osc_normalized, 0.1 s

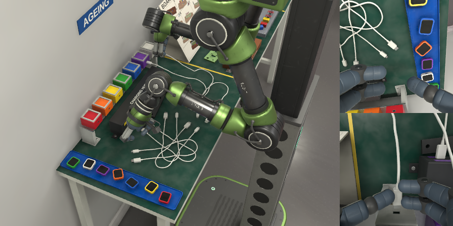R 478 -225 108, -2 -3 -100, -12 99 -3, 5, tips 0 -11 129, 12 11 130, -12 12 131. L 316 286 173, 19 -6 -98, 29 96 0, 25, tips 0 22 130, 12 -21 131, -12 -21 131. Base. Camera -217 1102 1292, 31 -62 -72, -90 -44 0

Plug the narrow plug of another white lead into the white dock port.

[0.000, 0.000, 0.000, 0.000, 0.000, 0.000, 1.00, 0.000, 0.000, 0.000, 0.000, 0.000, 0.000, 0.000, -0.007, -0.002, 0.000, 0.000, 0.000, 0.000, 0.000, 0.000, 0.60, 0.000, 0.000, 0.000, 0.000, 0.000, 0.000, 0.000, 0.000, 0.000, 0.000, 0.000, 0.000]
